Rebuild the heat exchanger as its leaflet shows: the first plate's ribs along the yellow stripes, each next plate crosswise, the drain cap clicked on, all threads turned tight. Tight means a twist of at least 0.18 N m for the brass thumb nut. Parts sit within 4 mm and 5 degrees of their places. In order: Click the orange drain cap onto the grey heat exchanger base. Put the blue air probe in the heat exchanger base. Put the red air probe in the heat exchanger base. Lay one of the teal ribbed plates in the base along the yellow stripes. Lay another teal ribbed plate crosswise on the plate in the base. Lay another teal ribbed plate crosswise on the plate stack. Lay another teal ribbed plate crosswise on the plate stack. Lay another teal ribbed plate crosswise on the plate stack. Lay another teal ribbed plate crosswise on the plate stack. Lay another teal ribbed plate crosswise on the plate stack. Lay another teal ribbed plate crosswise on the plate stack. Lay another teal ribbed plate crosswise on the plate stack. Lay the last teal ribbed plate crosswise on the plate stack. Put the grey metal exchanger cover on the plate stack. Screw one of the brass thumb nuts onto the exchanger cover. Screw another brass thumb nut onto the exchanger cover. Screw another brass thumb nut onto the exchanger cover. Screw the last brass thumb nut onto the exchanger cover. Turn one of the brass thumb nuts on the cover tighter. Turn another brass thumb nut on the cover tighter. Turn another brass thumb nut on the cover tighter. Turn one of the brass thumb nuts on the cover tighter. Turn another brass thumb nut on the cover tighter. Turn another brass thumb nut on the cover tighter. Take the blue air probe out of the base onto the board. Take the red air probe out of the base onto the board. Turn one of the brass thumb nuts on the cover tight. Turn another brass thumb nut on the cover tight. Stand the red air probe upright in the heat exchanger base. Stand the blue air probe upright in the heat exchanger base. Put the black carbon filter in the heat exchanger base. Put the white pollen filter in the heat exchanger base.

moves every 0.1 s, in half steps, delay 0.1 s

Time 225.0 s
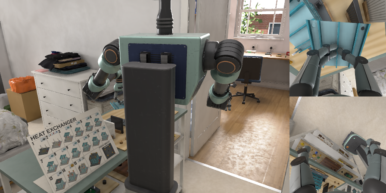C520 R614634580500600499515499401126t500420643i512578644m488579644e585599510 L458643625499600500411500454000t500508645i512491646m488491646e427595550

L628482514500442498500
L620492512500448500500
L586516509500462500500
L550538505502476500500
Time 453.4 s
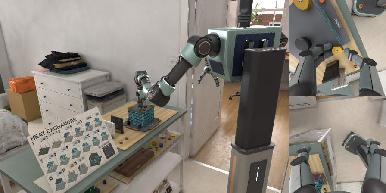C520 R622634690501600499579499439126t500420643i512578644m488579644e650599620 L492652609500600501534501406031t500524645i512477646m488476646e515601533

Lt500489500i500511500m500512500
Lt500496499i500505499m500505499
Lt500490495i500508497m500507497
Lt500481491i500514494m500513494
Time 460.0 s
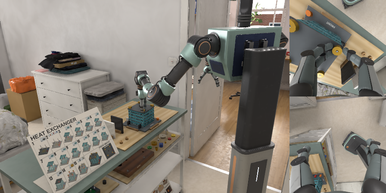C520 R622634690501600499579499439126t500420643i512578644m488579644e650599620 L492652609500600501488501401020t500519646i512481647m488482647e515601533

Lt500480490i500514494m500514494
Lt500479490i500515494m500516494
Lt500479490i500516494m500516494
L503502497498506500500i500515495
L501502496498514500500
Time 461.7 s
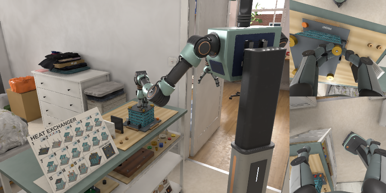C520 R622634690501600499579499439126t500420643i512578644m488579644e650599620 L491652609501600500456501410014t500516644i512484645m488486645e515601533

L505502495498518502500
L505502495498518502500
L505502495498514500500
L505502495500510500500
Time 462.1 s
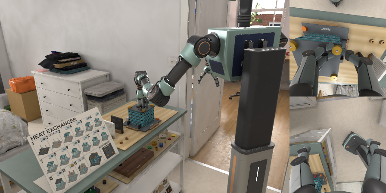C520 R622634690501600499579499439126t500420643i512578644m488579644e650599620 L491652609500600500445500416014t500516644i512483645m488487645e515601533

L505502495500508500500
L505502495498508500500i500517494m500511496
L505502495498508500500
L505502495500508502500
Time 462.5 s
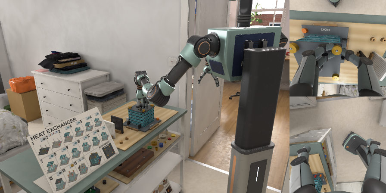C520 R622634690501600499579499439126t500420643i512578644m488579644e650599620 L491652609501600500442501419014t500516644i512483645m488487645e515601533

L506502493500508502500
L506502493498508500500
L505502495498508500500
L507502495498510500500
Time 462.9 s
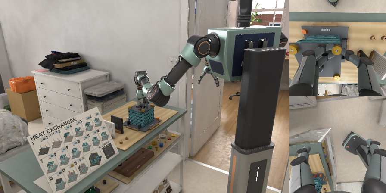C520 R622634690501600499579499439126t500420643i512578644m488579644e650599620 L491652609500600500439500421014t500516644i512483645m488487645e515601533

L508502493500510500500
L506502493500508500500
L502498498500498500500
hold
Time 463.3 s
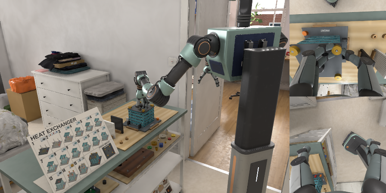C520 R622634690501600499579499439126t500420643i512578644m488579644e650599620 L491652609500600501435501424014t500516644i512483645m488487645e515601533

hold
hold
hold
L502498498500508502500
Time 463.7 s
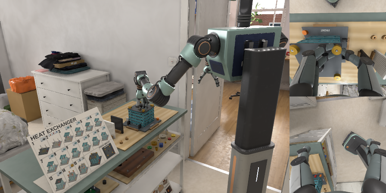C520 R622634690501600499579499439126t500420643i512578644m488579644e650599620 L491652609501600501437501422014t500516644i512483645m488487645e515601533

L502498498500514502500
hold
hold
L505498497500508500500i500519493m500509496
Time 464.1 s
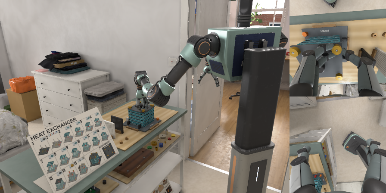C520 R622634690501600499579499439126t500420643i512578644m488579644e650599620 L491652609500600500433500426014t500516644i512483646m488488645e515601533

L505498497500514500500
hold
L505498497
hold
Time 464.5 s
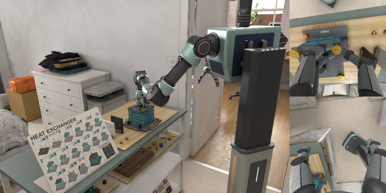C520 R622634690501600499579499439126t500420643i512578644m488579644e650599620 L491652610501600501429501429013t500516644i512482646m488488645e515601533

hold
Lt500490496i500510497m500504498
L505500497t500499500i500501500m500501500
Lt500501500i500499500m500498500
L505498497t500502500i500497500m500497500
L505488497t500503500i500496500m500496500
L505474497500498500500t500505500i500495501m500492501
L501458504500480500500t500506500m500490501
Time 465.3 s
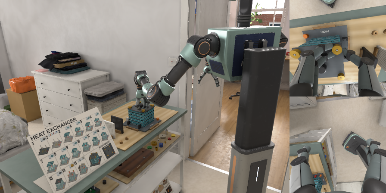C520 R622634690501600499579499439126t500420643i512578644m488579644e650599620 L491651610501600500429501430020t500519645i512479646m488485645e515601534

L499448514500454502500i500498501
L499456524500424502500t500502500m500496500
L499470534500402500500m500499500
L498484538500392500500
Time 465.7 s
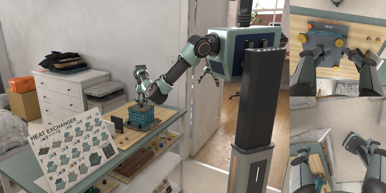C520 R622634690501600499579499439126t500420643i512578644m488579644e650599620 L490642613500600500456500410032t500525645i512476647m488476646e513599537

L496490538500390500500
L496494536500390500500
L496498536502388502500
L499500534502388502500
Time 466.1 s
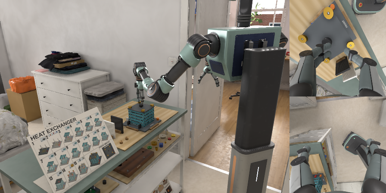C520 R622634690501600499579499439126t500420643i512578644m488579644e650599620 L489640621500600500535500406032t500525645i512476647m488476646e516601548

L499498534500392500500
L499498534500390500500
L497500534500390502500
L497500534502390502500
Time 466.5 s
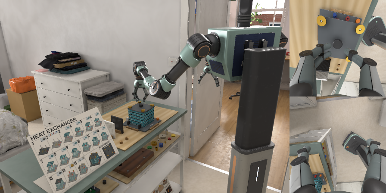C520 R622634690501600499579499439126t500420643i512578644m488579644e650599620 L488641629500600500593500464032t500525645i512476647m488476646e519601558

L498498536502390500500
L496498536502390500500
L496500536500388500500
L499504534500388500500
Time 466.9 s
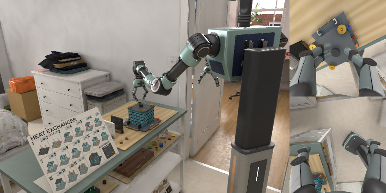C520 R622634690501600499579499439126t500420643i512578644m488579644e650599620 L487641638500600500590500544032t500525645i512476647m488476646e522599568

L498508536502388502500
L497516534500388502500
L498524528500396500500
L500532518502412500500
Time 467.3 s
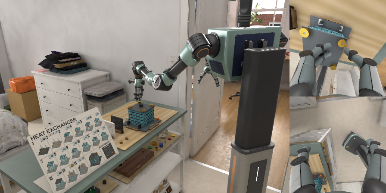C520 R622634690501600499579499439126t500420643i512578644m488579644e650599620 L486644646500600499528501596032t500525645i512476647m488476646e524595576

L502536511502436502500
L502530502500466502500
L502520498
L502510498502498500500
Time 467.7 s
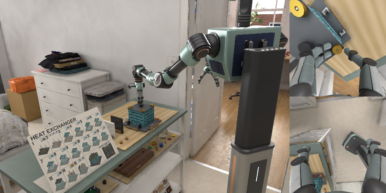C520 R622634690501600499579499439126t500420643i512578644m488579644e650599620 L485651649500600499479501598032t500525645i512476647m488476646e525593580

hold
hold
Lm500500501
Lt500497501i500504501m500503501
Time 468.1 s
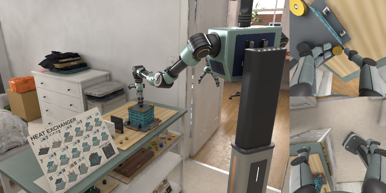C520 R622634690501600499579499439126t500420643i512578644m488579644e650599620 L485652649500600500478500598032t500525645i512476646m488476646e525593580

Lt500489500i500511500m500511500
Lt500489500i500512500m500512500
L502508500t500497499i500504499m500503499
L502508500500504500500t500492496i500504498m500504498
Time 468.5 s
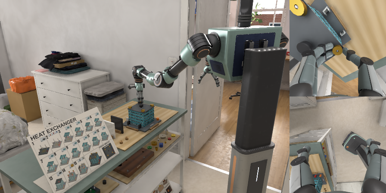C520 R622634690501600499579499439126t500420643i512578644m488579644e650599620 L485652649500600500478500598019t500519646i512483647m488483647e525593580

L502508498500522500500t500484492i500511495m500510495
L502506498500540500500t500480490i500515494m500515494
L503504497502548498500
L503504497502546498500t500481491i500516495m500515495
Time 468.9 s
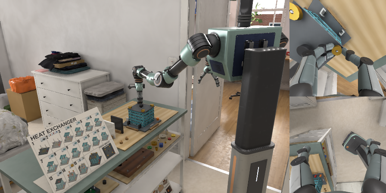C520 R622634690501600499579499439126t500420643i512578644m488579644e650599620 L485652649500600499492501600016t500516644i512483645m488484645e525593581

L502504498500530500500
L502504498500514500500
Lm500513496
hold
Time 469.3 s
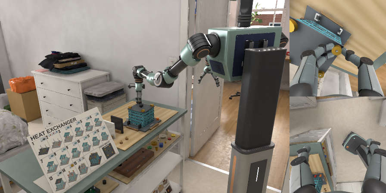C520 R622634690501600499579499439126t500420643i512578644m488579644e650599620 L485652649500600499513501599015t500516644i512483645m488485645e526593581

hold
L500504498502508500500
L500504498502514500500
L500504498500518500500
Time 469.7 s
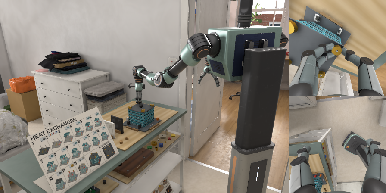C520 R622634690501600499579499439126t500420643i512578644m488579644e650599620 L485652649500600500517501599015t500516644i512483645m488485645e526593580

L500504498500518498500
L500504498502518498500
L502504498502518500500
L502504498500518500500
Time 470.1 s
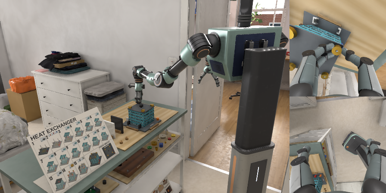C520 R622634690501600499579499439126t500420643i512578644m488579644e650599620 L486652649500600500528500596015t500516644i512484645m488485645e525593580

L500504498500518498500
L500504498502518498500
L502504498502518500500
L502504498500518500500
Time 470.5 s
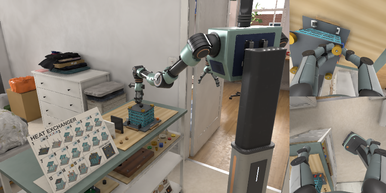C520 R622634690501600499579499439126t500420643i512578644m488579644e650599620 L486652649500600500540500592015t500516644i512483645m488485645e525593580

L500504498500518498500
L500504498502518498500
L502504498502518500500
L502504498500518500500
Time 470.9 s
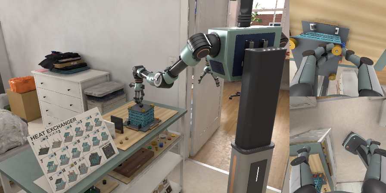C520 R622634690501600499579499439126t500420643i512578644m488579644e650599620 L486652649500600500550500586015t500516644i512484645m488485645e525593580

L500504500500518498500
L500504500500518498500
L502504498502518500500
L502504498502518500500
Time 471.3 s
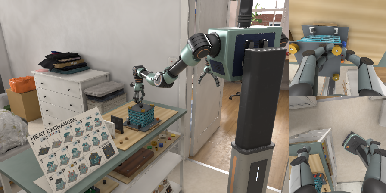C520 R622634690501600499579499439126t500420643i512578644m488579644e650599620 L486652649500600499560501580015t500516644i512484645m488485645e525593580

L502504500500518498500
L500504500500512498500
hold
hold
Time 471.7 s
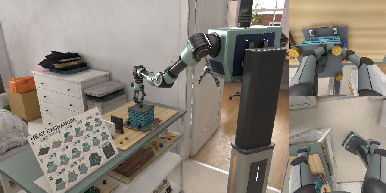C520 R622634690501600499579499439126t500420643i512578644m488579644e650599620 L486652649500600499567501574015t500516644i512484645m488485645e526593580

L500498500500500500500
hold
hold
hold
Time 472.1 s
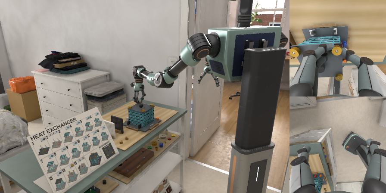C520 R622634690501600499579499439126t500420643i512578644m488579644e650599620 L486652649499600498567502575015t500516644i512484645m488485645e526593580

L502500498t500488496i500509497m500508497
L502502498502502498500t500498500i500502500m500502500
L502504500t500501500i500499500m500499500
L502506500t500502499i500497500m500497500
Lt500503499i500496500m500496500
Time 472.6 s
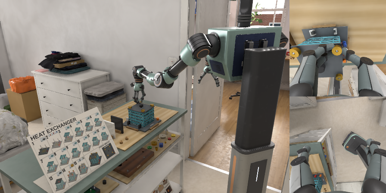C520 R622634690501600499579499439126t500420643i512578644m488579644e650599620 L485652649500600499567501574017t500518645i512484645m488484645e525593580

Lt500503500i500496501
Lt500502500i500496501m500496501
Li500495501m500496501
hold
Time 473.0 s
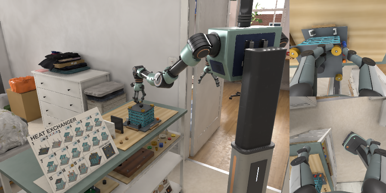C520 R622634690501600499579499439126t500420643i512578644m488579644e650599620 L486652649500600499567501574022t500521644i512481645m488482645e526593580

Li500495502m500496502
L501500496m500496502
L501488496500502500500
L499482496500490500500i500496501
L500486498502460500500t500501500i500499500m500498500
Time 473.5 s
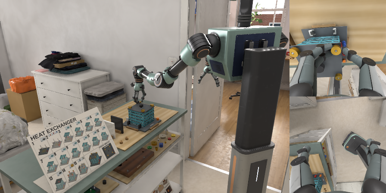C520 R622634690501600499579499439126t500420643i512578644m488579644e650599620 L486652649500600499567501574026t500521644i512477646m488479646e526594580

L502492498502434500500t500502501
L503498497500424500500t500503501m500499500
L503502497500434500500
L502512498500462500500
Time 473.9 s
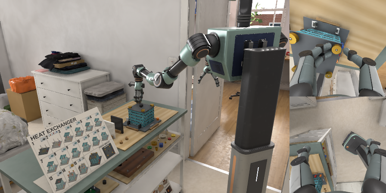C520 R622634690501600499579499439126t500420643i512578644m488579644e650599620 L485650649500600500532500595029t500523645i512476646m488477646e525594580

L502516498
hold
Lt500501501i500500501m500499501
hold
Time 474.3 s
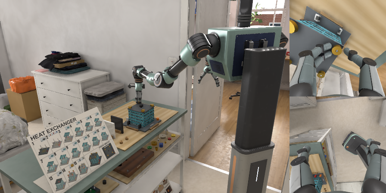C520 R622634690501600499579499439126t500420643i512578644m488579644e650599620 L485652649500600500515500599030t500524645i512477646m488477646e525593580

Li500499501
Lt500494500i500505501m500505501
Lt500488500i500511501m500511501
Lt500496499i500503500m500502500
Lt500492497i500507498m500506498
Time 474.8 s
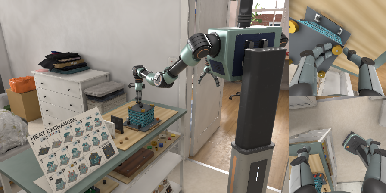C520 R622634690501600499579499439126t500420643i512578644m488579644e650599620 L485652649500600499515501599024t500520646i512479647m488480647e525593580

Lt500485493i500513495m500510495
Lt500478489i500519493m500516493
Lt500480490
Lt500480491i500516495m500515495
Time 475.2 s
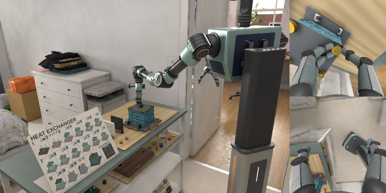C520 R622634690501600499579499439126t500420643i512578644m488579644e650599620 L485652649500600499515501599016t500516644i512482645m488484645e526593580

L500504498502504500500
L500504498500510500500
L500504498500514498500
L500504498500518498500
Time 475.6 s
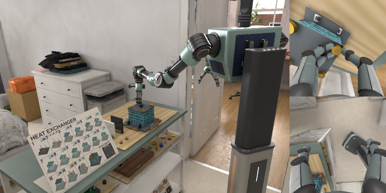C520 R622634690501600499579499439126t500420643i512578644m488579644e650599620 L486652649499600499518501598015t500516644i512482645m488485645e526593580

L500504498502518500500
L500504500502518500500
L500504500500518500500
L500504500500518500500
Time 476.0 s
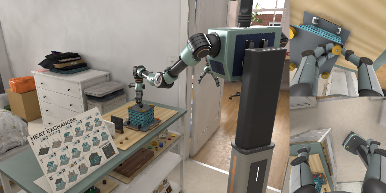C520 R622634690501600499579499439126t500420643i512578644m488579644e650599620 L486652649500600499529501596015t500516644i512482645m488486645e526593580

L500504500502518498500
L500504500502518498500
L500504500502520500500
L500504500500520500500
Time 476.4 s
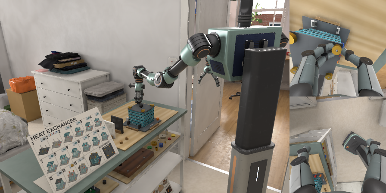C520 R622634690501600499579499439126t500420643i512578644m488579644e650599620 L486652649500600499541501591015t500515644i512482645m488486645e526593580

L500504500500518498500
L500504500502518498500
L500504500502518500500
L500504500500520500500
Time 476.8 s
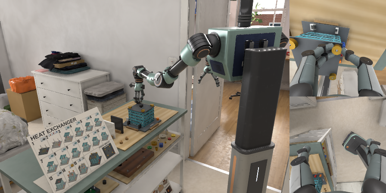C520 R622634690501600499579499439126t500420643i512578644m488579644e650599620 L486652649500600499552501586015t500515644i512482645m488486645e526593580

L500504500500520498500
L500504500502518498500
L500504500502518500500
L500504500500520500500
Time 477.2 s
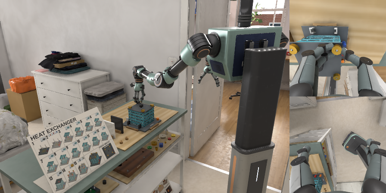C520 R622634690501600499579499439126t500420643i512578644m488579644e650599620 L486652649500600499562501579015t500515644i512482645m488486645e526594580

L500504502500516498500
L500504502500510498500
hold
hold
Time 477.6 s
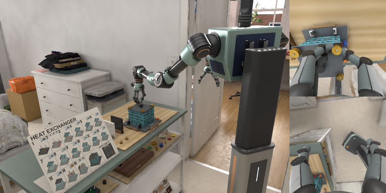C520 R622634690501600499579499439126t500420643i512578644m488579644e650599620 L486652649500600499569501572015t500516644i512482645m488486645e526593580

L500504502502508498500
L497504503502514498500
hold
hold
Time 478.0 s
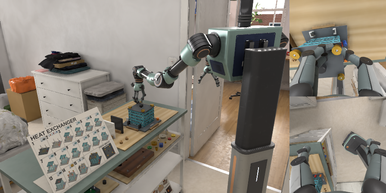C520 R622634690501600499579499439126t500420643i512578644m488579644e650599620 L486652649500600499572500569015t500516644i512482645m488486645e525593580

hold
L500500500500500500500
hold
hold
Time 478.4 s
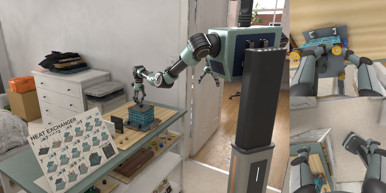C520 R622634690501600499579499439126t500420643i512578644m488579644e650599620 L486652649500600499572501569015t500516644i512482645m488486645e526593580

hold
L500498498500500500500
hold
hold
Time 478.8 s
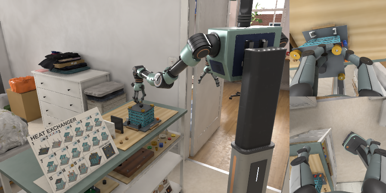C520 R622634690501600499579499439126t500420643i512578644m488579644e650599620 L486652649500600499572501569015t500516644i512482646m488486645e526594580

hold
L502498498500500500500
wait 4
L500500498t500489496i500509497m500508497
L498502502502504498500t500499500i500501500m500501500
L497504503502506498500t500501500i500499500m500499500
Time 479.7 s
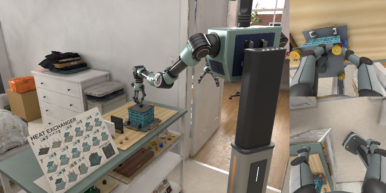C520 R622634690501600499579499439126t500420643i512578644m488579644e650599620 L486652649500600499572501569015t500516644i512482645m488485645e526594580

Lt500502499i500497500m500497500
Lt500503499i500496500m500496500
Lt500503499i500495500m500496500
Lt500503500i500495501m500496500
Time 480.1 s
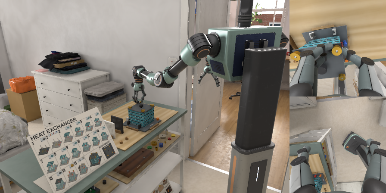C520 R622634690501600499579499439126t500420643i512578644m488579644e650599620 L485652649500600499574500568021t500519644i512480645m488483645e525593580

Lm500496501
L500504498i500495501
Li500495502m500497501
L501498496i500495502
L503488495i500495502
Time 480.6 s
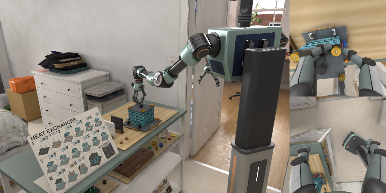C520 R622634690501600499579499439126t500420643i512578644m488579644e650599620 L485652649500600500574500568026t500521644i512477645m488480645e525593581

L503482495500484500500m500499501
L503486497500448500500t500501500i500501500
L503494497502422500500t500502501i500503500m500499501
L502498498502412500500t500503501m500499500
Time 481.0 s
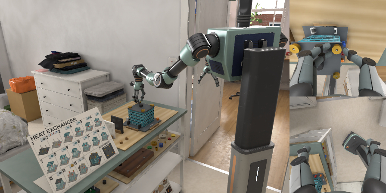C520 R622634690501600499579499439126t500420643i512578644m488579644e650599620 L485650649500600499554500584029t500522644i512474647m488478646e525593580

L500504498500426500500m500499500
L500512498500462500500m500499500
L502514498
hold
